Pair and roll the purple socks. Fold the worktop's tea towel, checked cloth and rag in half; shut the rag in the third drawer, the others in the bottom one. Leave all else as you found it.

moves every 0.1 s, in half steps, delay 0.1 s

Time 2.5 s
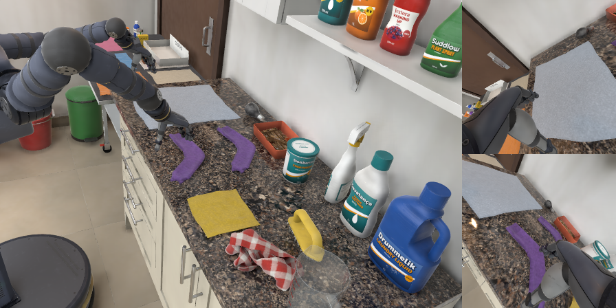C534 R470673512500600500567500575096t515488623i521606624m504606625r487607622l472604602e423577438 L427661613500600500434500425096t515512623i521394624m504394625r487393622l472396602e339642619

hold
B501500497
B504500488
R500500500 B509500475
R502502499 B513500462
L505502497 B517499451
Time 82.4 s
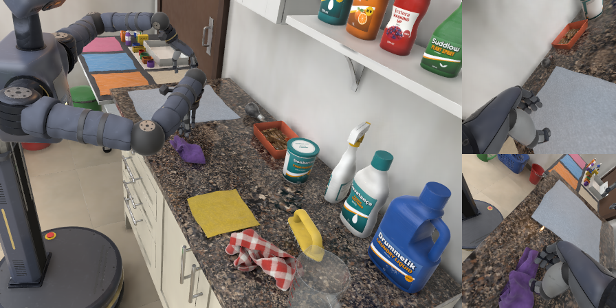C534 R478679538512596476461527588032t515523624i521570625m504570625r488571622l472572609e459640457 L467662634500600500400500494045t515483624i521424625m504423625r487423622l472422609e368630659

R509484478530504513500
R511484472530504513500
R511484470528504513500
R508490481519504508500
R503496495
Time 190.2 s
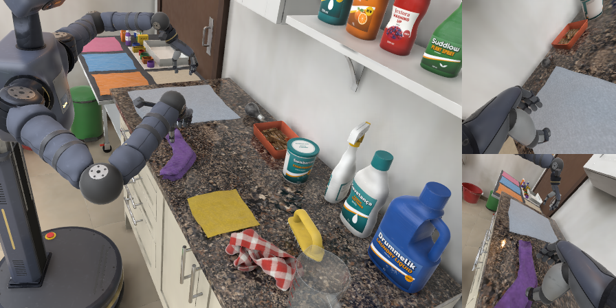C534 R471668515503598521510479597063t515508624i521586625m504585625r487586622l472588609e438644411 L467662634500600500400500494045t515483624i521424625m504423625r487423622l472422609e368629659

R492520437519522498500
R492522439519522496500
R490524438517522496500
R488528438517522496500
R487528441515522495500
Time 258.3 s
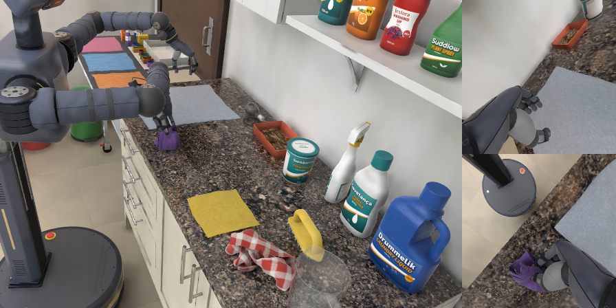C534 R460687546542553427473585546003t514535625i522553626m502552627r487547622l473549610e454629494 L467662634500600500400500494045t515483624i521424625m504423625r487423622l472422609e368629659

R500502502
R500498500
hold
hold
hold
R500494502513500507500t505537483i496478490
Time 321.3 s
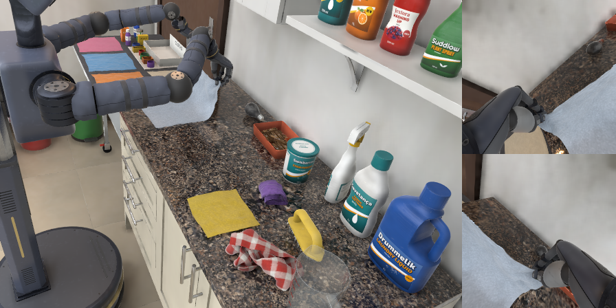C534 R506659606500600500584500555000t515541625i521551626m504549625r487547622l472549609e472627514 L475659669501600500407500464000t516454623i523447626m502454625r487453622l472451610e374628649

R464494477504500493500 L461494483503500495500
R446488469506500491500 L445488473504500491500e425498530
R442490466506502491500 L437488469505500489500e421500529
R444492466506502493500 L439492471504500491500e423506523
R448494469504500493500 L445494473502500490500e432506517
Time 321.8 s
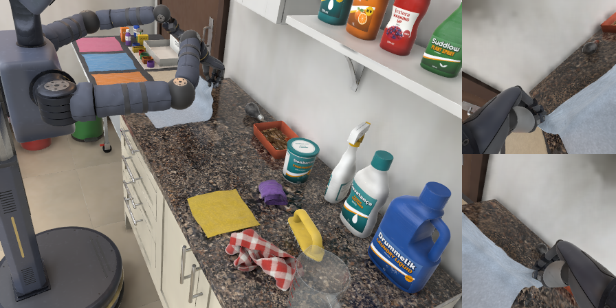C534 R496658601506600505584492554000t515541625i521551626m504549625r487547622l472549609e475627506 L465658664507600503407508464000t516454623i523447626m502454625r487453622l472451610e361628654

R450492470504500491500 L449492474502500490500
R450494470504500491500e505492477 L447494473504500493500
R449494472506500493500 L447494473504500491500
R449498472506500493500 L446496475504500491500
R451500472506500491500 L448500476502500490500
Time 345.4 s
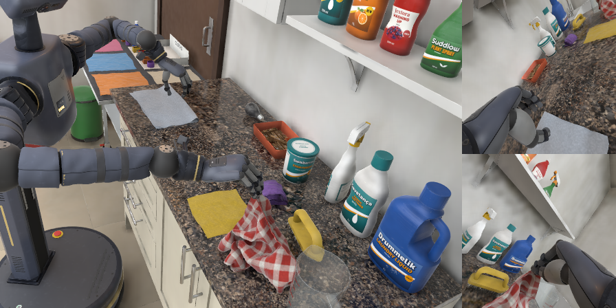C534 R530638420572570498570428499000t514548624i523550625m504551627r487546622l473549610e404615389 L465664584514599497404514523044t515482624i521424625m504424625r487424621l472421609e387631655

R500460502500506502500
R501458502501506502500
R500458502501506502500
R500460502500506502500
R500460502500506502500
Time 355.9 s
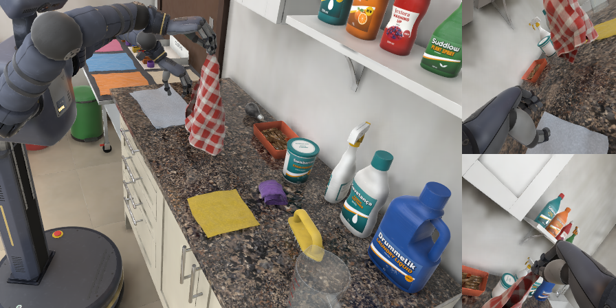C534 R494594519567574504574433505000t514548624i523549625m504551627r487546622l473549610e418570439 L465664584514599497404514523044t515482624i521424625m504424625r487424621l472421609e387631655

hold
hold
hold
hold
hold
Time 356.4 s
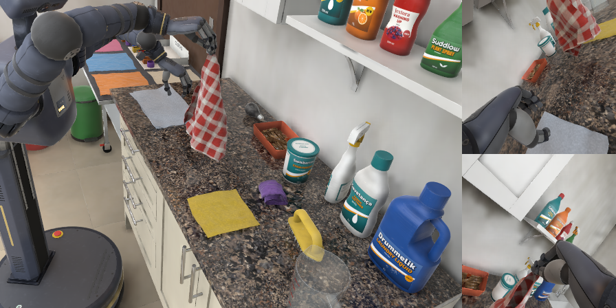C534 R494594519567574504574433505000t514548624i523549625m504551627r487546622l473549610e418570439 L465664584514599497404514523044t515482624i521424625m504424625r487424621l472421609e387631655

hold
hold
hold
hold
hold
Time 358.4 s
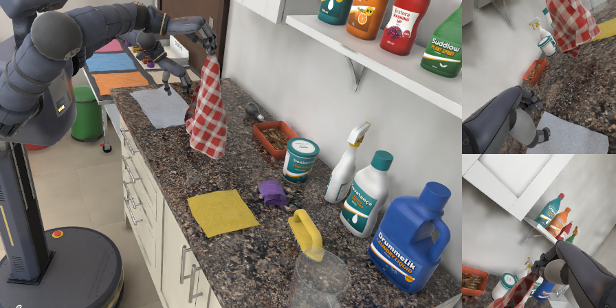C534 R494594519567574504574433505000t514548624i523549625m504551627r487546622l473549610e418570439 L465664584514599497404514523044t515482624i521424625m504424625r487424621l472421609e387631655

R500496500 L500496500
R500486500e500486498 L500486500e500486500
R498472500e500472498 L500472500e500470500
R498460500e499460498 L498460500e500460500
R498450500e498458500 L498450500e502458500
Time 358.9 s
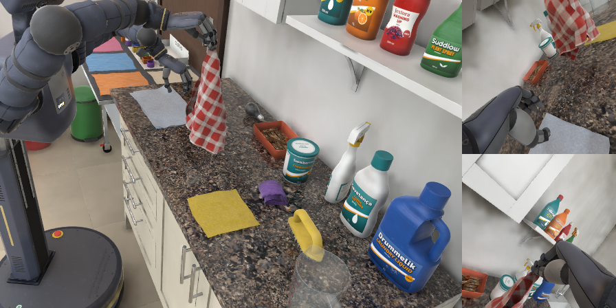C534 R494590519567574504574433505000t514548624i523549625m504551627r487546622l473549610e418567439 L465660584514599497404514523044t515482624i521424625m504424625r487424621l472421609e387628655

R500448500e498456500 L500450500e502458500
R500454500e499458498 L500452500e502458500
R500458500e499458498 L500456500e500458500
R500458500e499458498 L500458500e500458500
R500458498e500458498 L500460500e500458500
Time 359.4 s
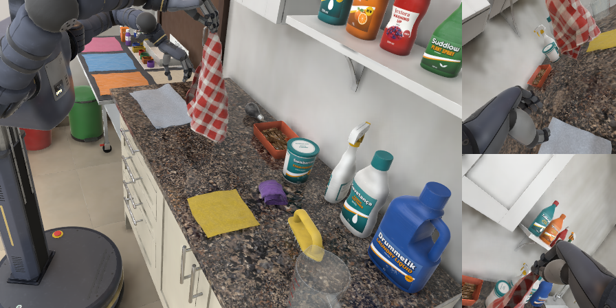C534 R494576519567575504574433505000t514548624i523549625m504551627r487546622l473549610e418553439 L465646584514599497404514523044t515482624i521424625m504424625r487424621l472421609e387615655

R500460498e500458498 L500460500e500458500
R500458500e500458498 L500458500e500458500
R500458500e500458500 L500458500e500458500
R500458500e500458498 L500458500e500458500
R498458500e500458498 L500458500e500456500
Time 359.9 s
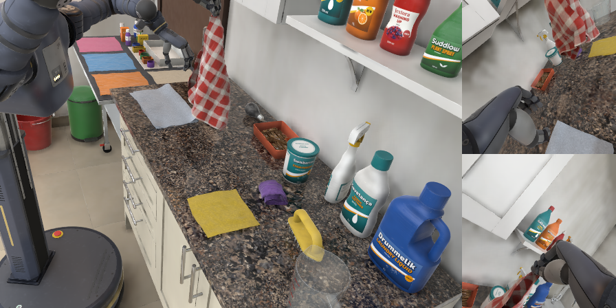C534 R494566519567575504574433505000t514548624i523549625m504551627r487546622l473549610e418544439 L465636584514599497404514523044t515482624i521424625m504424625r487424621l472421609e387606655

R498464500e500458498 L500462500e500458500
R500474500e502464499 L500474500e498464500
Re502480500 L498490500e498480500
hold
R500500500 L500500500
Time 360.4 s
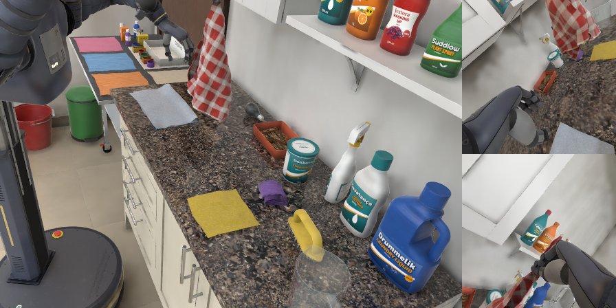C534 R494560519567575504574433505000t514548624i523549625m504551627r487546622l473549610e418534439 L465629584514599497404514523044t515482624i521424625m504424625r487424621l472421609e387596655

hold
hold
hold
hold
hold
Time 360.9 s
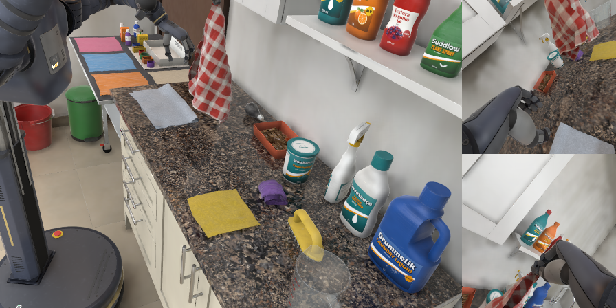C534 R494560519567574504574433505000t514548624i523549625m504551627r487546622l473549610e418535439 L465629584514599497404514523044t515482624i521424625m504424625r487424621l472421609e387596655

L502500499498500500500t500501500i500499500m500499500r500499500l500499500
R503500497500504500500 L514498493490494498500t500502500i500498500m500498500r500498500
R506498493500508500500 L526496488483488494500
R508498494500510500500 L531496483477486493500
R508498494500512500500 L529498482475488492500
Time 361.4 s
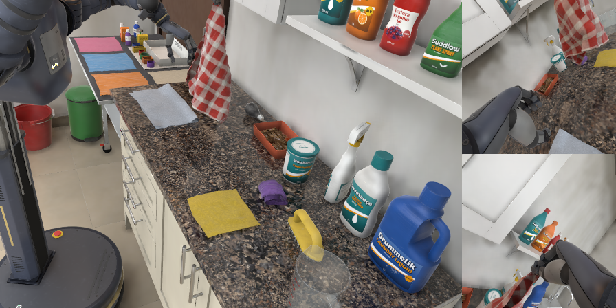C534 R495559518567574501574433501000t514548624i523549625m504551627r487546622l473549610e418534441 L470629581518598487403519514047t515484624i521422625m504422625r487422621l472420609e388597655

R506500493500512498500 L527498482477488493500
R506500493500512498500 L525496483477486493500
R506498493500512500500 L523496481477486495500
R508498492500512500500 L523498481477486495500
R508498492500510500500 L522498478475486492500
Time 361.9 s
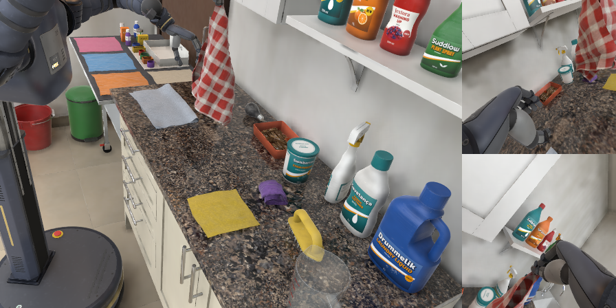C534 R497559516567574494574433493000t514548624i523549625m504551627r487546622l473549610e419534444 L476628576525592471403526499047t515484624i521422625m504422625r487422621l472420609e391598655

R508500492500512500500 L520498478475486492500
R508500494500512500500 L518498477477488493500
R506500493500512500500 L517500479477488493500
R506500493500512500500e498494518 L517500479477486493500
R508498494500512500500 L516498477477486493500
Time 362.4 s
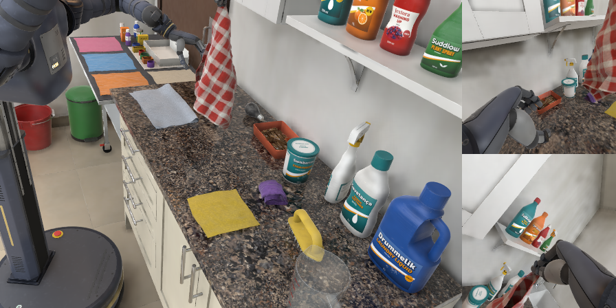C534 R499559514566574486573433484000t514548624i523549625m504551627r487546622l473549610e420533449 L482627569536581454407530479047t515484624i521422625m504422625r487422621l472420609e395602653

R508498494500512500500 L514498477477486493500
R508500492500512500500 L514500477477486493500
R508500492500510500500 L514500477477486493500
R508500492500512500500 L512500476477486493500
R508500492500512500500 L510500474477488493500e526520486
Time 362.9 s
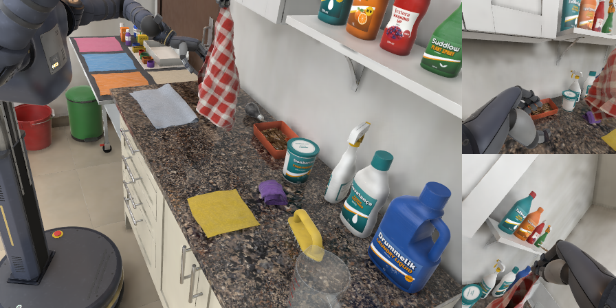C534 R501559512564574480571433478000t514548624i523549625m504551627r487546622l473549610e420533452 L486627563547569444412530463047t515484624i521422625m504422625r487422621l472420609e400606651

R506500493500512500500 L508502473475488494500e526520486
R506498493500512500500 L506500473475486494500
R508498494500512500500 L503502472477486493500
R508498494500512500500 L501500471477486493500
R508500492500512500500 L501502469477486493500
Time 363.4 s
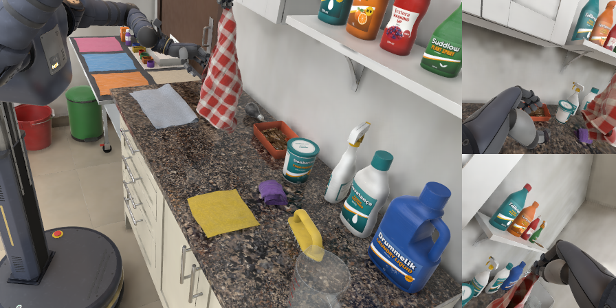C534 R503559510561574473568433469000t514548624i523549625m504551627r487546622l473549610e422534457 L488626555559550437420524445047t515484624i521422625m504422625r487422621l472420609e409615645

R508500492500512500500 L499502469477488493500
R508500492500512498500 L497502469477488493500
R508500494499512498500 L496500466477486495500
R508500494498512500500 L496502466477486495500
R508500494500512500500e501500521 L494502466477486493500
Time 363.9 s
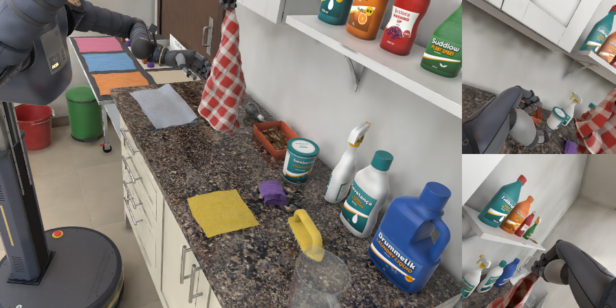C534 R505559507558574466563433462000t514548624i523549625m504551627r487546622l473549610e423535462 L488626547570532436429515431047t515484624i521422625m504422625r487422621l472420609e417627636

R508500492500512500500 L492502465477486493500
R506498491500512500500 L490502463477488493500
R506500493500512500500 L490502463477488493500e510566439
R508498492500512500500 L488504462477486493500e500578432
R508500494500512500500e513514515 L487504466479486495500e494572431
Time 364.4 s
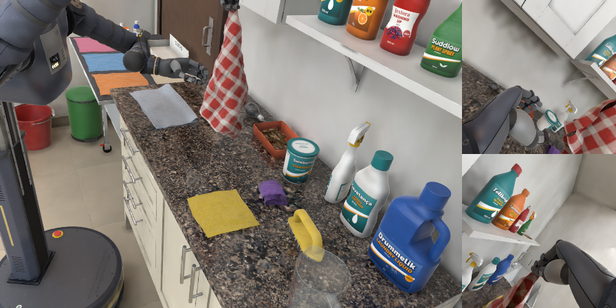C534 R507559505554574460559433455000t514549624i523549625m504551627r487546622l473549610e424536467 L486626537579514440439504421047t515484624i521422625m504422625r487422621l472420609e420644620

R505500495500508500500 L490500479486492497500e494544455
L497500493e497516485
L500500500
hold
hold
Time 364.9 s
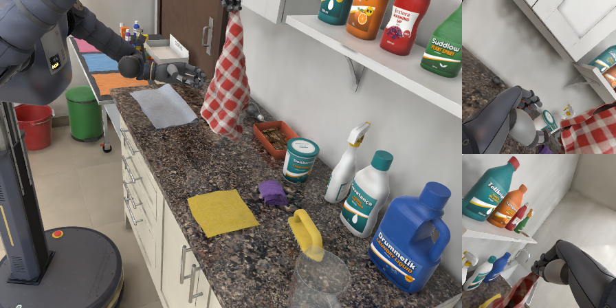C534 R508559504552574458557433453000t514549624i523549625m504551627r487546622l473549610e426537468 L485626535581509442442500418047t515484624i521422625m504422625r487422621l472420609e420649615

hold
hold
hold
hold
hold
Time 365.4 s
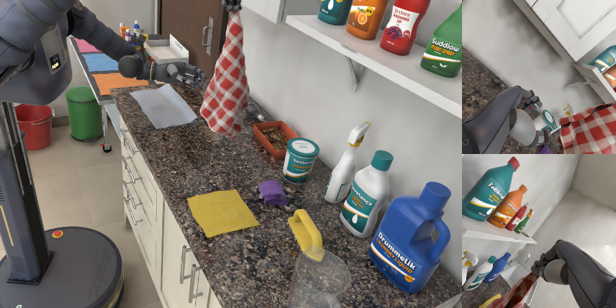C534 R508559504552574458557433453000t514549624i523549625m504551627r487546622l473549610e426537468 L485626535581509442442500419047t515484624i521422625m504422625r487422621l472420609e420649615

hold
hold
hold
hold
hold
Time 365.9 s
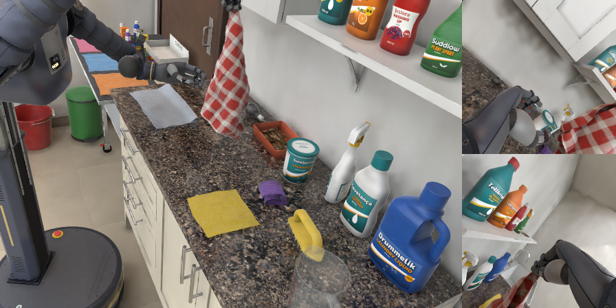C534 R508559504552574458557433453000t514549624i523549625m504551627r487546622l473549610e426537468 L485626535581509442442500419047t515484624i521422625m504422625r487422621l472420609e420649615

hold
hold
hold
hold
hold
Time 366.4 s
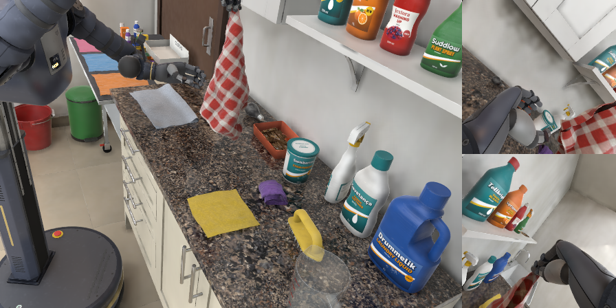C534 R508559504552574458557433453000t514549624i523549625m504551627r487546622l473549610e426537468 L485626535581509442442500419047t515484624i521422625m504422625r487422621l472420609e420649615

hold
hold
hold
hold
hold
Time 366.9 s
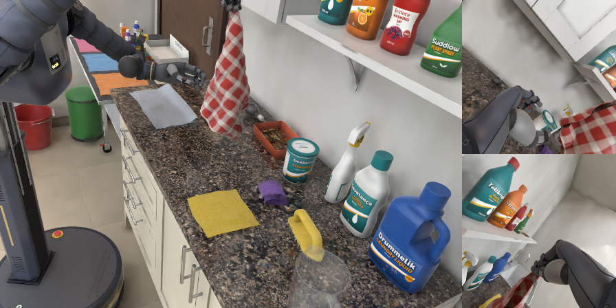C534 R508559504552574458557433453000t514549624i523549625m504551627r487546622l473549610e426537468 L485626535581509442442500419047t515484624i521422625m504422625r487422621l472420609e420649615

hold
hold
hold
hold
hold
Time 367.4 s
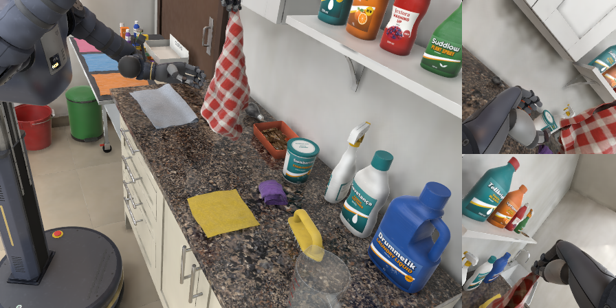C534 R508559504552574458557433453000t514549624i523549625m504551627r487546622l473549610e426537468 L485626535581509442442500419047t515484624i521422625m504422625r487422621l472420609e420649615

hold
hold
hold
hold
hold
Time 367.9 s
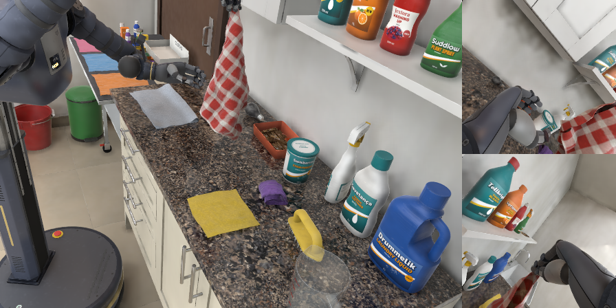C534 R508559504552574458557433453000t514549624i523549625m504551627r487546622l473549610e426537468 L485626535581509442442500419047t515484624i521422625m504422625r487422621l472420609e420649615

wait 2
L501506494505492489500t500499500r500503500l501503500e490522479
L503514488509482478500t501491500i499505500m500502500e483542459
L502518484510480476500t500497500i500503500m500503500e488538454
L502516484510480476500t500491499i500505499l500501500
L503512486510480476500t501482496i500510498m500506499
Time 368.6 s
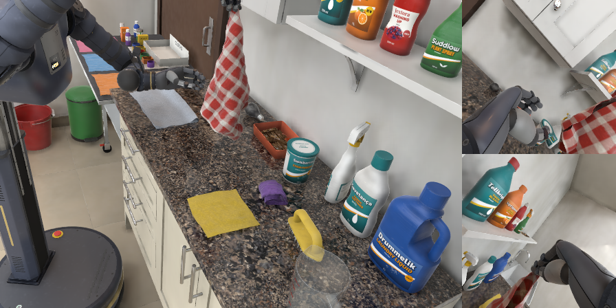C534 R508559504552574458557433453000t514549624i523549625m504551627r487546622l473549610e426537468 L486628533588500452453513413040t515479624i521425625m504424625r487425621l473423609e418655608

L503512486509482478500t500502500i500499500m500501500
L504512484509482478500i500497501
L506512485509484479500t499512502
L506510485509484479500e500514465
L506508485509484479500e493520461
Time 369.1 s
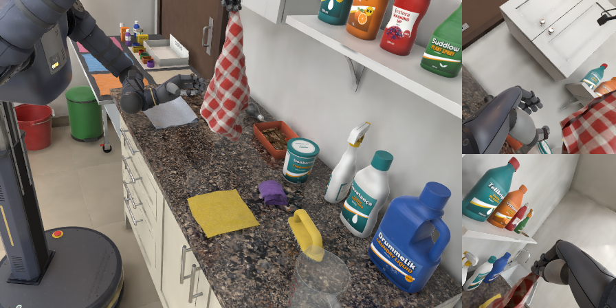C534 R508559504552574458557433453000t514549624i523549625m504551627r487546622l473549610e426537468 L487631529593483468474530408040t515480624i521426625m504426625r487425621l473423609e418660597

L506508485508486481500e495516462
L506506485508486483500e504506466
L506506485508486483500
L508504485508486483500
L508504485506488485500
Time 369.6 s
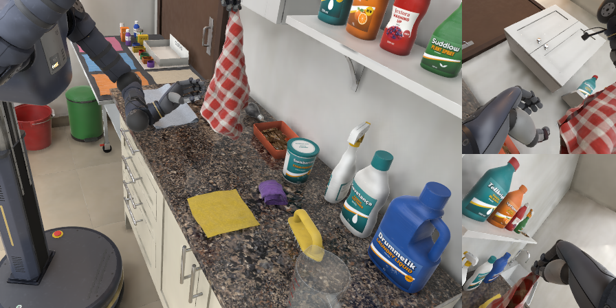C534 R508559504552574458557433453000t514549624i523549625m504551627r487546622l473549610e426537468 L489632526593471478490539408040t515481624i521426625m504426625r487425621l473423609e419662589

L510502486506488485500
L513502487506488485500
L515500489507490487500
L519500490507490489500
L525498491505490489500
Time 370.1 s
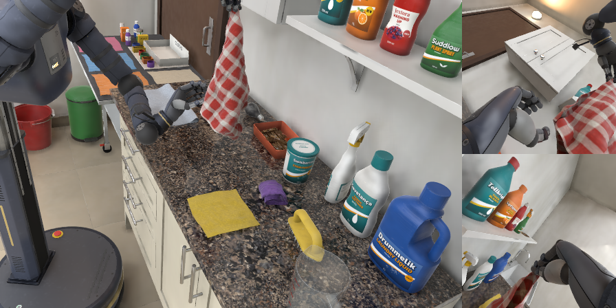C534 R508559504552574458557433453000t514549624i523549625m504551627r487546622l473549610e426537468 L493632522590459486507545411040t515481624i521426625m504426625r487425621l473423609e422660579

L527498492505492489500
L524496493504492491500
L514498495
hold
L500500502500500500500
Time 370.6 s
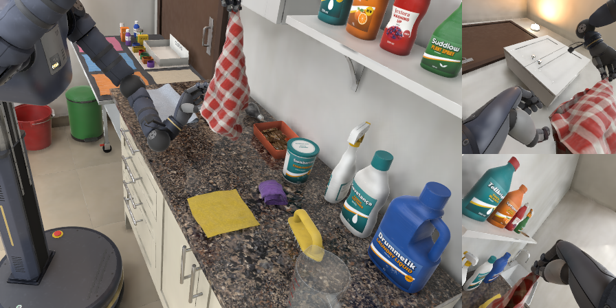C534 R508559504552574458557433453000t514549624i523549625m504551627r487546622l473549610e426537468 L497632521588453490515547413040t515481624i521426625m504426625r487425621l473423609e425658573

L500498502
hold
hold
hold
hold
L498500500
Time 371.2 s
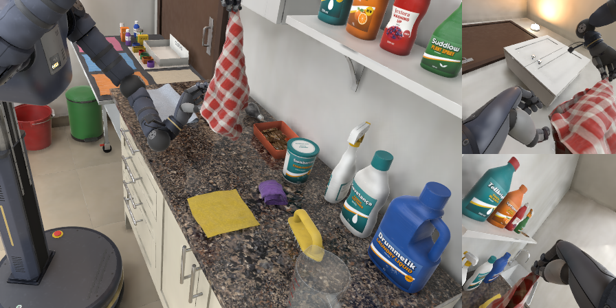C534 R508559504552574458557433453000t514549624i523549625m504551627r487546622l473549610e426537468 L497631521588453490515547413040t515481624i521426625m504426625r487425621l473423609e425658573

hold
hold
hold
hold
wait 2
L506494501
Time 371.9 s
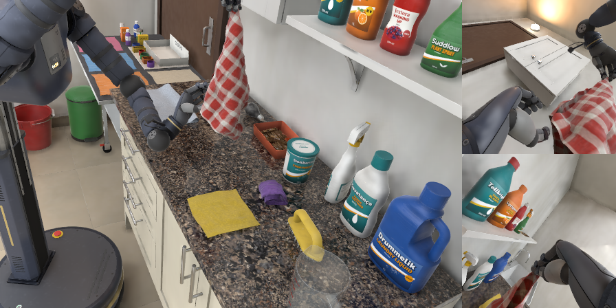C534 R508559504552574458557433453000t514549624i523549625m504551627r487546622l473549610e426537468 L497631521588453490515547413040t515481624i521426625m504426625r487425621l473423609e425658573

L511488505
L513486507
L513486507
L509486504
L506488501
